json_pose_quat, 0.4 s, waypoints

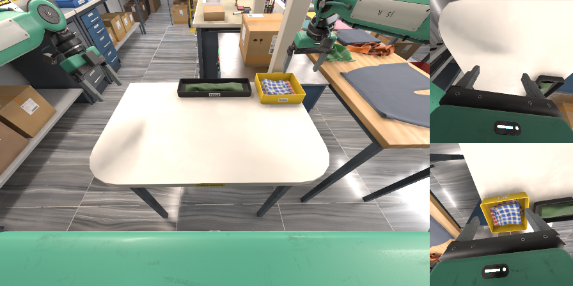R 713 -320 194, 19 -5 -98, -1 100 -5, 105. L 615 367 169, -12 -37 -92, 98 -16 -7, 97. Base. Head 0 52. Camera 131 1 490, 61 0 -79, 0 -100 0
{"right": {"position": [0.713, -0.320, 0.194], "rotation": [0.093, -0.005, 0.995, -0.027], "gripper": 0.105}, "left": {"position": [0.615, 0.367, 0.169], "rotation": [0.103, 0.743, 0.639, -0.172], "gripper": 0.097}, "base": [0.000, 0.000, 0.000], "head": [-0.001, 0.908]}

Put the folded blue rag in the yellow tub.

{"right": {"position": [0.661, -0.329, 0.215], "rotation": [0.073, 0.000, 0.997, -0.005]}, "left": {"position": [0.615, 0.366, 0.169], "rotation": [0.100, 0.743, 0.640, -0.170], "gripper": 0.107}}
